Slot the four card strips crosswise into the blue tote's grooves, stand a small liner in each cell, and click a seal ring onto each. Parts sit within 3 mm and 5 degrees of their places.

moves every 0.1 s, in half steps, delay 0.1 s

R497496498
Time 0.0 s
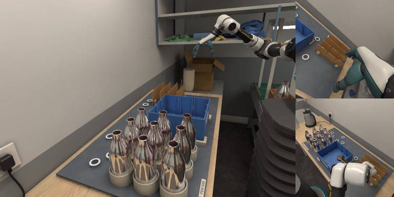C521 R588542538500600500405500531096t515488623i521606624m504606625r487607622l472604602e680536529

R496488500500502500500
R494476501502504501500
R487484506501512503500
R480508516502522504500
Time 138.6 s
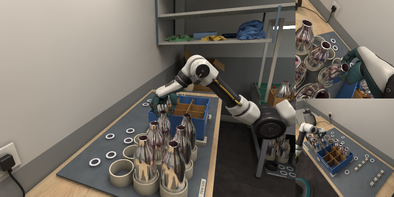C521 R512577408488599500401488505028t515525624i524567625m506569625r490541565l478539559e601579387

R502470497t501511498i500494499m500495499r500500497l501501497
R501450498t501513497i500493498m500494498r500500497
R501434498l500500498
R505418503t501514497i499493498m500493498r500500497l500500498
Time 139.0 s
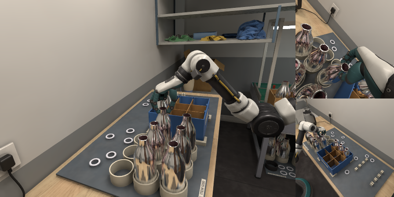C521 R512571408488599500401488505027t516526624i524566625m506569625r490541561l479540555e599577387

R510408511t501516496m500492498l500500498
R519404529t501518495i498492498r500501497l500501498
R529408552i498491498m500491497l500501498
R541416573t501518495
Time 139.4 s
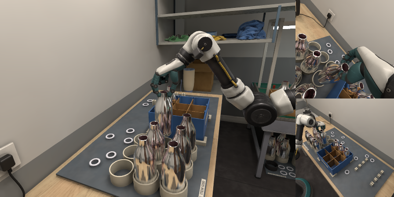C521 R514555412488599501401488505026t516526624i524566625m506569625r490541558l479540553e594568390

R549426588r499501499l500501499
R553440595
R554452598
R554464601
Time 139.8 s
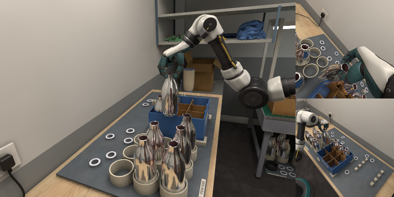C521 R523542430488599500401488505026t516526624i524566625m506569625r490542557l478542551e597558405

R555472604
R555478604
R556484606501500498500
R556490606
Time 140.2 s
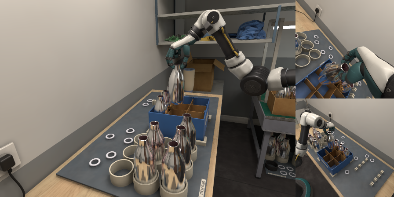C521 R533538450489599500401489505026t516526624i524566625m506569625r490542557l478542551e606551420

R555494604
R551500594
R546508584
R537514564
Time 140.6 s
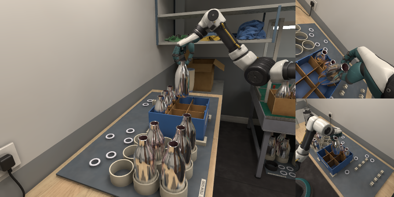C521 R543538471489599500401489505026t515526624i524566625m506569625r490542557l478542551e615544429

R526516545
R517514525
R510508511
R506502502
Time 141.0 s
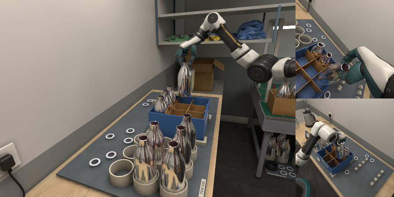C521 R547542479489599500401489505026t515526624i524566625m506569625r490542557l478542551e620542433

hold
hold
hold
hold
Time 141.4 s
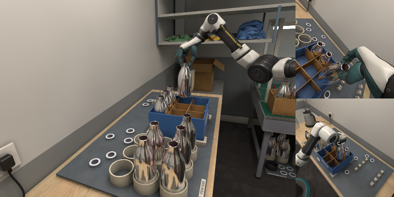C521 R547542480489599501401489505026t515526624i524566625m506569625r490542557l478542551e621543433

R502512497
R502528497
R504548498
R506556499
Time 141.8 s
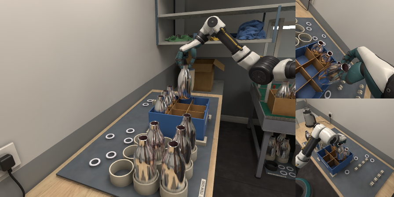C521 R547546480489599501401489505026t515526624i524566625m506569625r490542557l478542551e622544434

R504566498
R504570498
R503574495
R503572495
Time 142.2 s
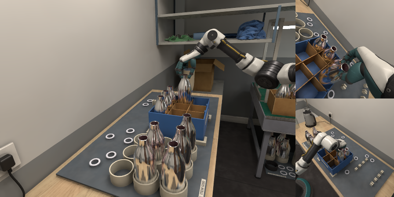C521 R547560480489599501401489505026t515526624i524566625m506569625r490542557l478542551e631550436

R503566495
R502556497
R502540497
R502524497
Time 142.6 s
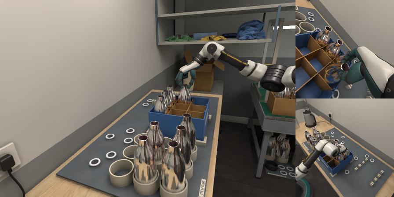C521 R547573480489599501401489505026t515526624i524566625m506569625r490542557l478542551e638555437

R502510497
hold
hold
Rt501509498i500496499m500495498
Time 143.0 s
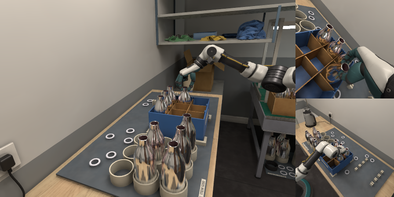C521 R547576480489599501401489505026t515526624i524566625m506569625r490542557l478542551e639556437

Rt500499500i500499500m500499500
Rt500498500i500502500m500502500
Rt500496500i500504500m500504500
Rt500494500i500510500m500508500r500500502l500499501
Rr500500504l500498504
Ri500505500m500503500r500499503l500499503
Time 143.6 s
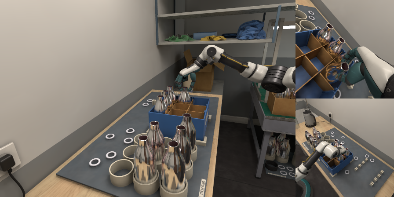C521 R547576480489599501401489505039t516520624i524573626m506575625r490542558l478541552e639556437

Ri500501500r500498506l501498503
Rm500499500r500499505l501498503
Rr500499505l501499503
Rr500500502
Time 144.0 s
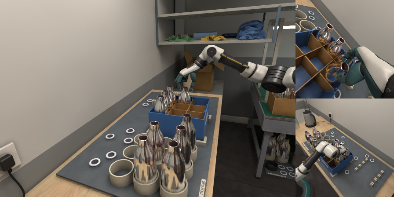C521 R547576480489599501401489505043t516518624i524576626m506576625r490540564l479538557e639556437

Rr500500501l501500501
Rl500500501
R502492497t499499500i500501500m500502500
R502476497l500501501
R502456494m500501500
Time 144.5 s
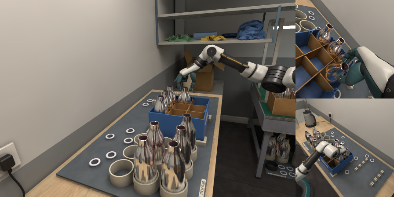C521 R547575480489599501401489505044t515517624i524576626m506577625r490540566l478538559e639556437

R494444480t500499500
R484444459
R468458427
R455470403
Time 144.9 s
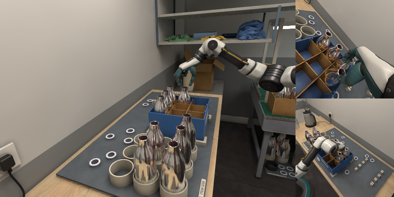C521 R545566475489599501401489505045t515517624i524577626m506577625r490540566l479539559e636555436

R449482387
R447486386
R447490386
R447492386
